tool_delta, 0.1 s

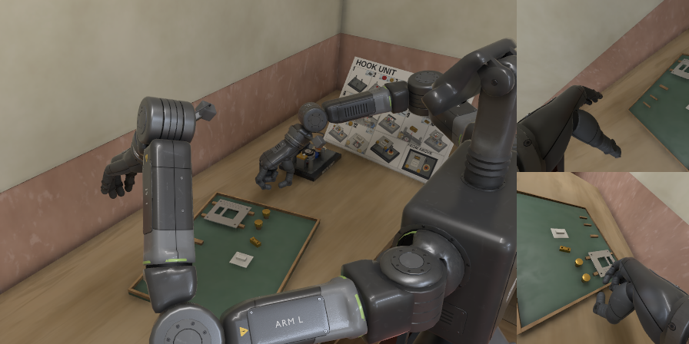R 36 771 1085, -2 99 -11, -97 -4 -25, 9, tips 18 30 106, 18 64 108, 6 43 74, -10 40 66, -22 39 60. L -209 520 706, 0 100 0, 78 0 -63, 96, tips 15 12 123, 21 -106 124, 4 -106 125, -13 -107 122, -28 -104 102. Base. Camera 845, -1 55 84, 100 1 0

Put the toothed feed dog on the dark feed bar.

R542529510502497482499t500500500i500500500m500500500r500500500l500500500 L500500500 B500500500
